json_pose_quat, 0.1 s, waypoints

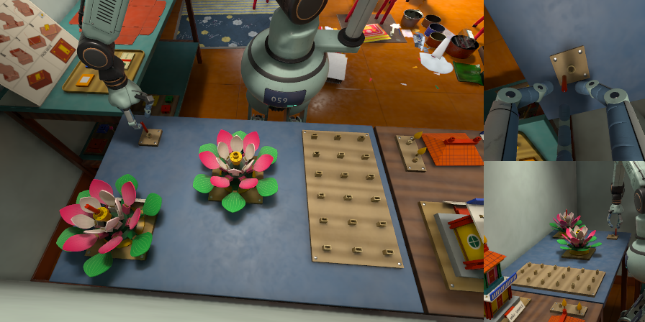R 208 -488 74, 0 0 -100, 68 -73 0, 37, tips 0 -27 146, 22 14 147, -23 13 147. Base. Camera 687 -99 652, -50 -5 -86, -7 100 -1
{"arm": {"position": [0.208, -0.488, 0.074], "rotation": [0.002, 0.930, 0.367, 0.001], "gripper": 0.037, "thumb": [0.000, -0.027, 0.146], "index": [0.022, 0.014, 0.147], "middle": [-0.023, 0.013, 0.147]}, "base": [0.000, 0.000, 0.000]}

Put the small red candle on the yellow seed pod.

{"arm": {"position": [0.208, -0.488, 0.065], "gripper": 0.028, "thumb": [0.000, -0.023, 0.147], "index": [0.018, 0.011, 0.146], "middle": [-0.018, 0.010, 0.146]}, "base": [0.000, 0.000, 0.001]}
